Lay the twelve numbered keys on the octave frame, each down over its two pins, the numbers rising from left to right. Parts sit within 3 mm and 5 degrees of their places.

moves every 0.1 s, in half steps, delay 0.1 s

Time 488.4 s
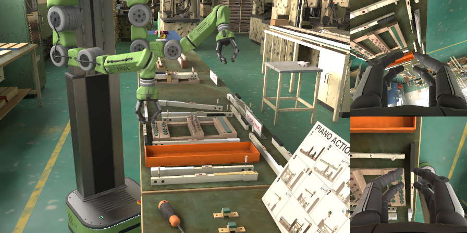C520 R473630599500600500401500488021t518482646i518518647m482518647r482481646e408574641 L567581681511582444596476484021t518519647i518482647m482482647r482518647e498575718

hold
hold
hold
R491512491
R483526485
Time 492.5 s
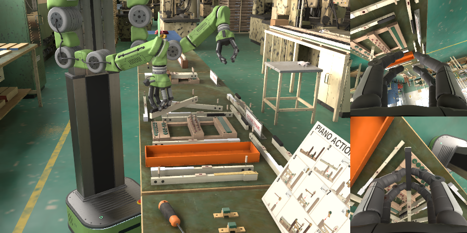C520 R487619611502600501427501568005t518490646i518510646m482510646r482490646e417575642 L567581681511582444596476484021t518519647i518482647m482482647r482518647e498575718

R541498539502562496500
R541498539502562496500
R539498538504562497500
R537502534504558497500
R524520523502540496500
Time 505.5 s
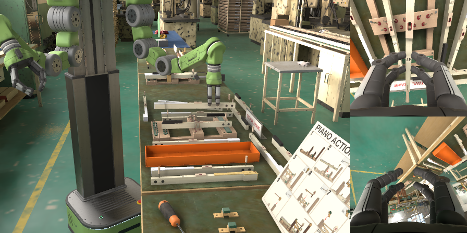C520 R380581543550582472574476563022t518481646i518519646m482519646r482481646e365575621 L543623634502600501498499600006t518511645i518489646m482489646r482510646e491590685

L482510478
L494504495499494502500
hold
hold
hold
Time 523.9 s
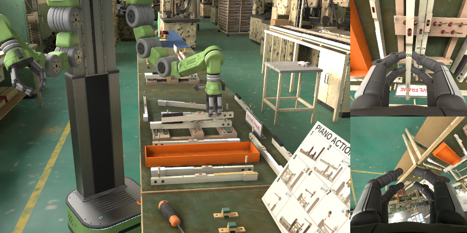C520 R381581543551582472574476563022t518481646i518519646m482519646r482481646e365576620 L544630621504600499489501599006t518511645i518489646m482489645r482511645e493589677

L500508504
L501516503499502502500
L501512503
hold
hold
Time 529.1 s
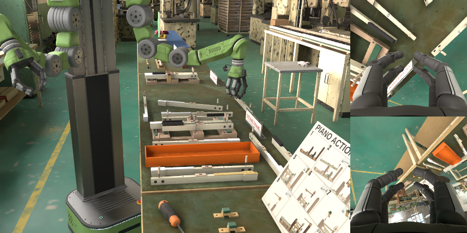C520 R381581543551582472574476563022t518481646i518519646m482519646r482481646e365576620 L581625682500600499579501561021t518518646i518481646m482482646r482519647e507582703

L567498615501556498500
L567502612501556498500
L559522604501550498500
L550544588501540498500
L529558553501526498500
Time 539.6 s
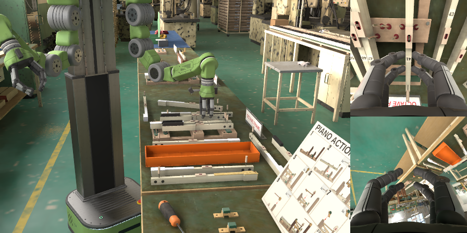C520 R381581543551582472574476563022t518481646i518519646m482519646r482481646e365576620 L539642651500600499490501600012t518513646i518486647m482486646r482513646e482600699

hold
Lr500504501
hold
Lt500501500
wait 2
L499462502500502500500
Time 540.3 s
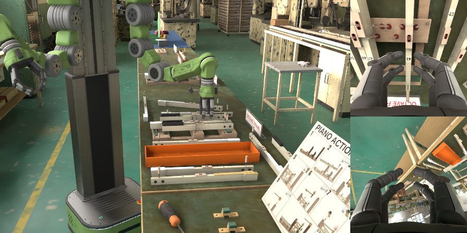C520 R381581543551582472574476563022t518481646i518519646m482519646r482481646e365576620 L539642651500600499490501600022t518519646i518481646m482482646r482519647e482600699

L498426499500506500500
L491416487500522500500
L483428476500540500500
L478456469500554500500
L476486463500560500500
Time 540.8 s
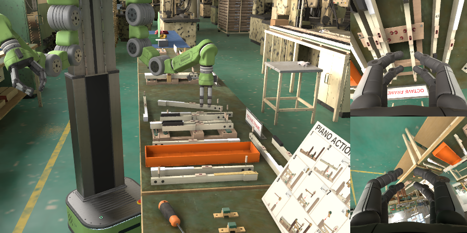C520 R381581543551582472574476563022t518481646i518519646m482519646r482481646e365576620 L537626648500600499511501599022t518519646i518481646m482482646r482519647e483591697

L475498461500562500500
L475500461500562500500t500501500
L476498463498562499500t500500501
L473498464498562499500
L473498464498562499500t500499500
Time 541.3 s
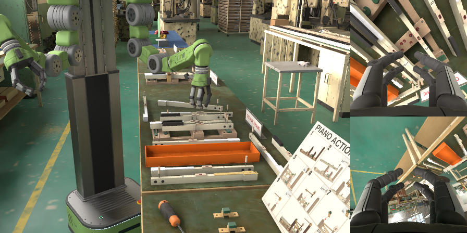C520 R381581543550582472574476563022t518481646i518519646m482519646r482481646e365576620 L530625637500600499564501577022t518519647i518481646m482482646r482519647e482588692

L474500462500562500500
L474500462500562500500
L477498461497562501500
L476498463497562501500
L474498462498562499500
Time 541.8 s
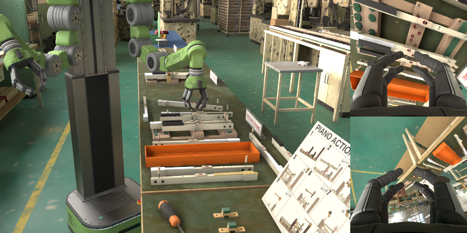C520 R381581543551582472574476563022t518481646i518519646m482519646r482481646e365576620 L523625626499600499596501529021t518518646i518481646m482482646r482519647e480585687

L473498464500562500500
L476498463500564500500
L476498463498562499500
L474500462498562499500
L474500462498562499500
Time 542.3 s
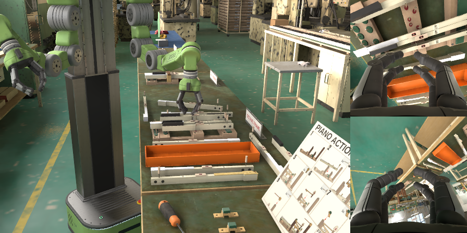C520 R380581543551582472574476563022t518481646i518519646m482519646r482481646e365576620 L516625614499600500594500466021t518518646i518481646m482482646r482519647e479580680

L476498463498562499500
L475498465499562502500
L474498462499562502500
L476498463498562499500
L474498462498562499500
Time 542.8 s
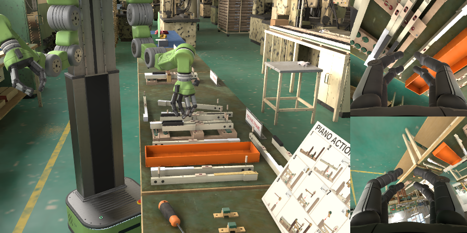C520 R380581543551582472574476563022t518481646i518519646m482519646r482481646e365576620 L510625604499600500565501424021t518518646i518481646m482482646r482519647e478577674

L476498463498562499500
L476502463498562499500
L478522469500556500500
L480544474499546502500
L489558486497528501500
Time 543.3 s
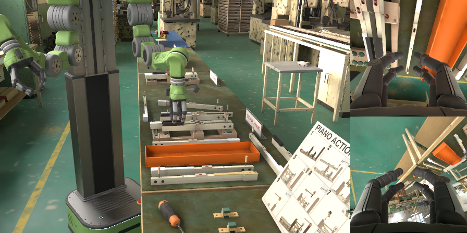C520 R380581543551582472574476563022t518481646i518519646m482519646r482481646e365576621 L503630594499600501512501401021t518518646i518481646m482482646r482519647e476573666

L497558496
L501536503498502499500
L500512504
hold
hold
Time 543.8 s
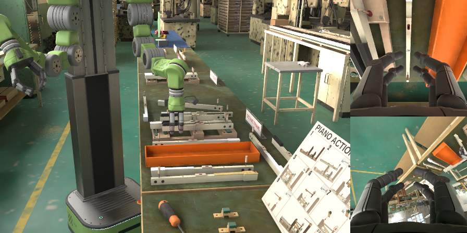C520 R381581543551582472574476563022t518481646i518519646m482519646r482481646e365576621 L502638593500600500506500400021t518518646i518481646m482482646r482519647e476577665

L501514503500498500500e501516498
L502530505e501522498
L502542505e500520500
L500544504
L500542504
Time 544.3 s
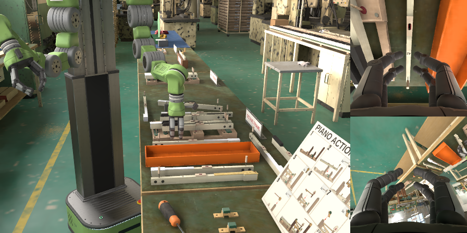C520 R381581543551582472574476563022t518481646i518519646m482519646r482481646e365576620 L502647593500600501507501400021t518518646i518481646m482482646r482519647e476581666

L499532502t500498500i500502500m500502500r500497500
L501518503t500496500i500505500m500504500r500495500
L499508502t500496500
Lt500496500i500505500m500504500r500495500
Lt500496500i500505500m500504500r500495500
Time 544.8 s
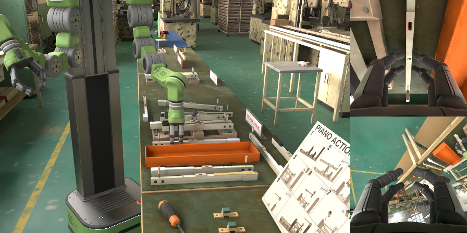C520 R380581543551582472574476563022t518481646i518519646m482519646r482481646e365576620 L502652593500600500507501400012t518514646i518486646m482485646r482514647e476583665

Lt500496500i500505500m500504500r500495500
Lt500501500i500500499m500502500r500499500
Lt500490496i500516493m500515494r500485493
Lt500479489i500530483m500529484r500470483
L501492503t500472483i500539474m500538474r500461473
L501480503i500537475m500537475
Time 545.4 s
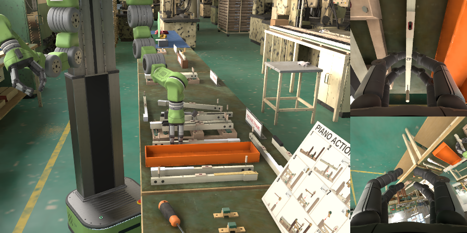C520 R380581543551582472574476563022t518481646i518519646m482519646r482481646e365576620 L502652593500600500507500400007t518511646i518489646m482489646r482511646e476583666

L501456503t500474484m500536476
L501432503r500463475
L501414503
L500410504
L501426503
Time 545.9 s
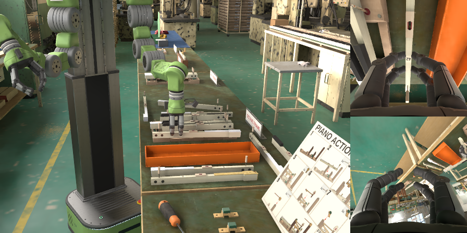C520 R380581543551582472574476563022t518481646i518519646m482519646r482481646e365576620 L502639593500600500507500400006t518510645i518489646m482489646r482510646e476579666

L501448503
L501474503
L499488502
hold
hold
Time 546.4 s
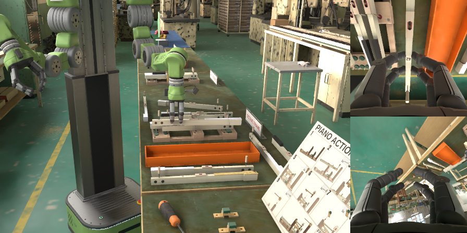C520 R381581543551582472574476563022t518481646i518519646m482519646r482481646e365576620 L502627593500600500507500400006t518510645i518489646m482489646r482510646e476574665

L506484514500484500500
L512470524500466500500
L520476532498450499500
L521490538500440500500
L522498540500438500500
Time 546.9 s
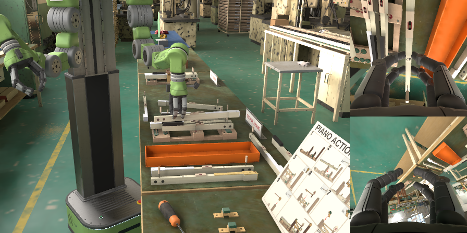C520 R380581543551582472574476563022t518481646i518519646m482519646r482481646e365576620 L504623597500600500529500404006t518510645i518489646m482489646r482510646e477574668

L522498540500438500500
L522500540500436500500
L522500540500436500500
L522500540500438500500
L522498540500438500500
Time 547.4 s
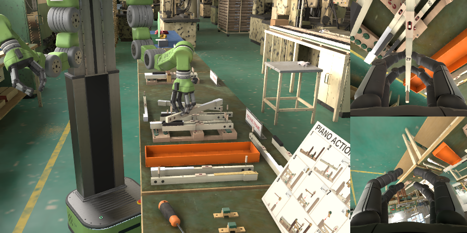C520 R380581543551582472574476563022t518481646i518519646m482519646r482481646e365576620 L511623608500600499581499441006t518510645i518489646m482489646r482510646e478581677

L522498540500436500500
L522498540502436501500
L522500540501438503500
L522498540500438500500
Re501502498 L522500540500436500500e502500523
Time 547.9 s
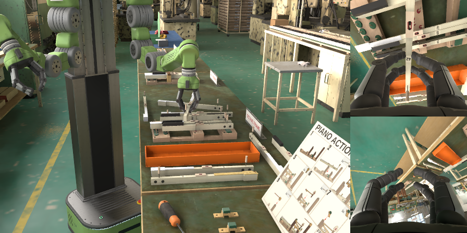C520 R380581543551582472574476563022t518481646i518519646m482519646r482481646e365576620 L516623617500600498599500490006t518510645i518489646m482489646r482510646e479584682

L522498540500438500500e503498521
L522498540499440502500
L520500537499442502500
L516500530502452501500
L513500522502464501500
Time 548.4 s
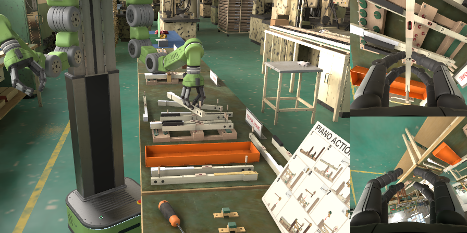C520 R380581543551582472574476563022t518481646i518519646m482519646r482481646e365576620 L522623627500600497589501545006t518510645i518489646m482489646r482510646e479586688

L507498513500480500500
hold
hold
hold
B501498502
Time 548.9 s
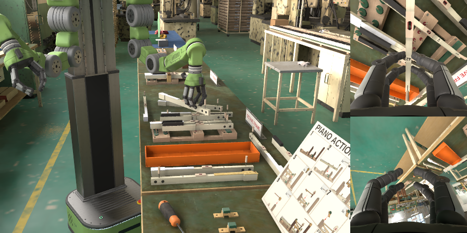C520 R381581543551582472574476563022t518481646i518519646m482519646r482481646e365576620 L524623630501600498580501560006t518510645i518489646m482489646r482510646e479587689

B503493508
B507486518
B512479528
B517472537
B520465546
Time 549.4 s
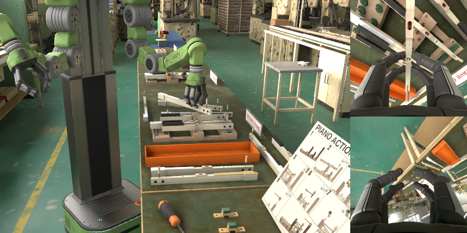C520 R388580536552582475570477568022t518481646i518519646m482519646r482481646e367576613 L525623631501600498577501564006t518510645i518489646m482489646r482510646e478587687

B524459554
B527454561
B530450567
B533447572
B535444576
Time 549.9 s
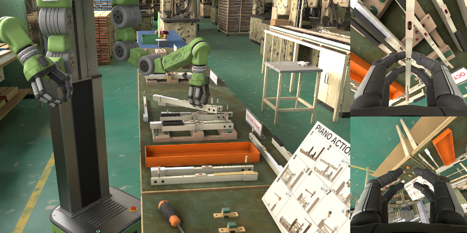C520 R416581510556582487553476581022t518481646i518519646m482519646r482481646e378576583 L529623633501600498561501579006t518510645i518489646m482489646r482510646e471587678

B537441580
B538439582
B538439583
B538439582
B537441581
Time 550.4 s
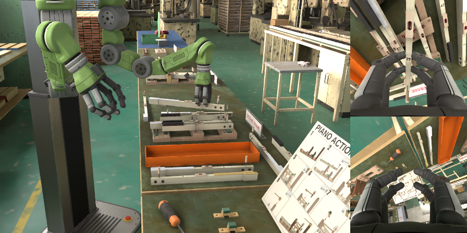C520 R467581484557582506524476594022t518481646i518519646m482519646r482481646e411576538 L535623637502600499532501595006t518510645i518489646m482489646r482510646e465587661

B536442578
B534445575
B531448570
B528453564
B525457557
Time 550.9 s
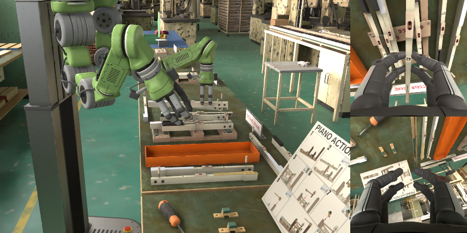C520 R510581477554582520500476597022t518481646i518519646m482519646r482481646e439576518 L538623642502600499507501600006t518510645i518489646m482489646r482510646e464587649

B522463549
B518469541
B514476532
B509483523
B505490513
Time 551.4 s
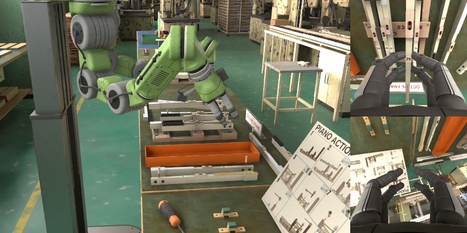C520 R539581479550582529484476596022t518481646i518519646m482519646r482481646e465576506 L539623646502600500491501600006t518510645i518489646m482489646r482510646e465587639

hold
hold
L496498503
hold
hold
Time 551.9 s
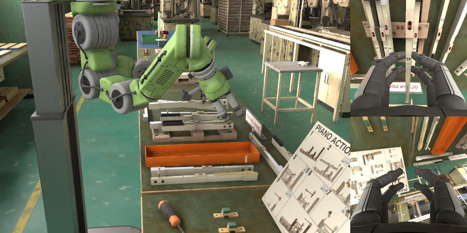C520 R540580480550582529483476596022t518481646i518519646m482519646r482481646e466576505 L539623647502600499490501599006t518510645i518489646m482489646r482510646e465587639

hold
hold
hold
hold
L498506508t500475485m500537475r500464476
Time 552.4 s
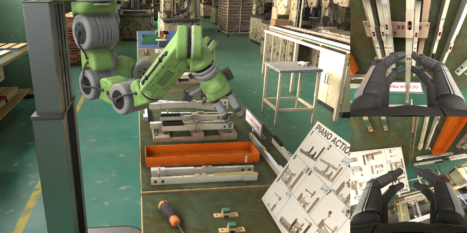C520 R540581479550582529483476596022t518481646i518519646m482519646r482481646e466576505 L539623646502600500490501599006t518510645i518489646m482489646r482510646e465587639

L498516513500498500500
L499524511e496512503
L499526506e493510501
L496524503e492508498
L497518501
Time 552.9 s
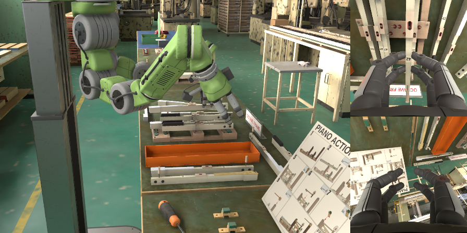C520 R540581479550582529483476596022t518481646i518519646m482519646r482481646e466576505 L539629648502600500489501599006t519511645i518489646m482489645r482510646e464589639

L497510501
hold
hold
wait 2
L499500502
L499502502
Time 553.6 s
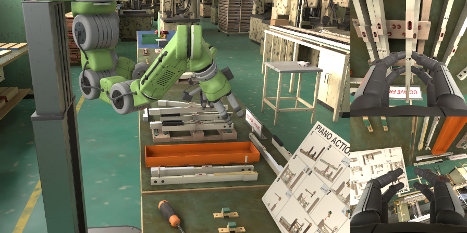C520 R540581479550582529483476596022t518481646i518519646m482519646r482481646e466576505 L539631648502600500489501599006t519511645i518489646m482489645r482510646e464590639

L499506502
L497508501
L497508501
L497508501
L499508502
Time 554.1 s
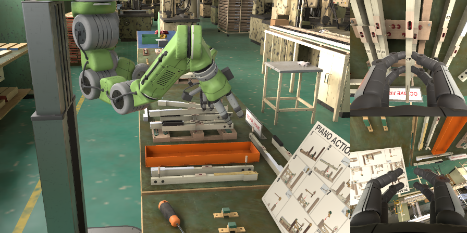C520 R540581479550582529483476596022t518481646i518519646m482519646r482481646e466576505 L539633648502600500489501599006t519511645i518489646m482489645r482510646e464591639

L497508501
L497508501
L497510501
L499510502
L497508501
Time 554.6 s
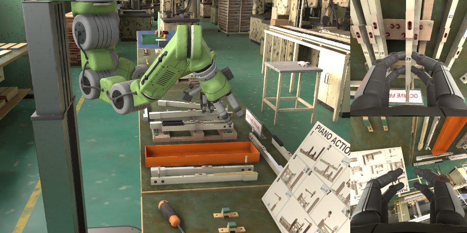C520 R540581479550582529483476596022t518481646i518519646m482519646r482481646e466576505 L539636648502600500489501599006t519511645i518489646m482489645r482510646e464593639

L497508501
L497508501
L497508501
L496510503
L496510503
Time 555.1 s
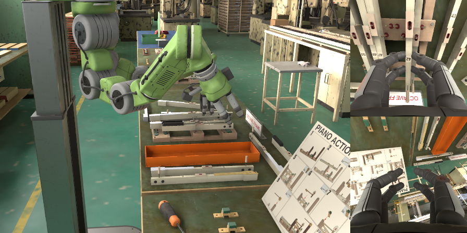C520 R540581479550582529483476596022t518481646i518519646m482519646r482481646e466576505 L539638648502600500489501599006t519511645i518489646m482489645r482510646e463594639

L497506501
L497502501
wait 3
Lt500487494i500521490m500521490r500480490
Lt500501500i500501500m500501500r500499500
Li500499500m500499500r500501500
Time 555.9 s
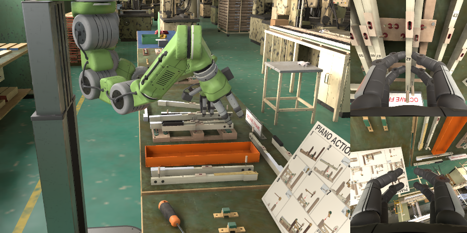C520 R540581479550582529483476596022t518481646i518519646m482519646r482481646e466576505 L539639648502600500489500599006t519511645i518489646m482489646r482511646e463595639

Lt500501500i500499500m500499500r500501500
Lt500502500i500499500m500499500r500501500
Lt500503500i500499499m500499499r500502500
Lt500506500i500496499m500496499r500506500
Lt500508501i500495500m500495500r500508500
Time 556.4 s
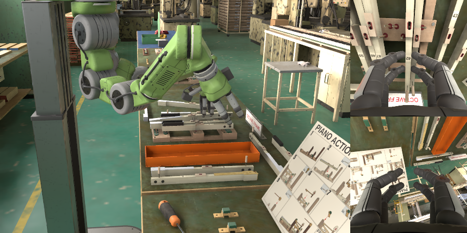C520 R540581479550582529483476596022t518481646i518519646m482519646r482481646e466576505 L539639648502600500489500599012t518514645i518486646m482485646r482513646e463595639

Lt500508502m500496501r500508501
Lt500506502r500507501
Lt500503501r500502500
Lt500499500i500501500m500501500r500500501
Lt500493498i500507498m500507498r500493498
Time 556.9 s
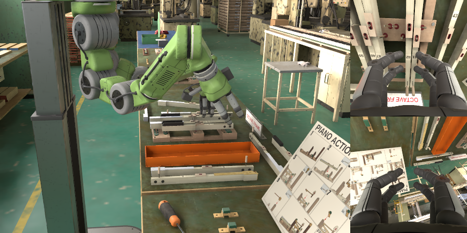C520 R540581479550582529483476596022t518481646i518519646m482519646r482481646e466576505 L539639648502600500489500599025t518522647i518481646m482481647r482520646e463595639

Lt500489496i500514495m500514495r500486496
Lt500488496i500515494m500515494r500484494
L500480504t500502501i500494502m500494502r500505502
L502446510t500504502
L512428538t500506502
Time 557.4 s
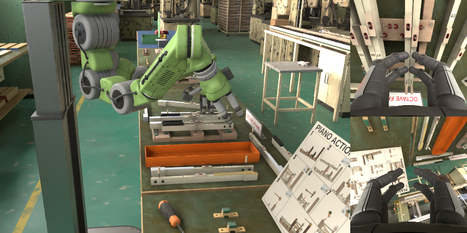C520 R540581479550582529483476596022t518481646i518519646m482519646r482481646e466576505 L539637649502600500489501599010t519515645i518489644m482489644r482511644e463594639

L524434577500502500500
L534456609499504502500
L539480623499506502500
L539510623502506501500t500499500
L534536614
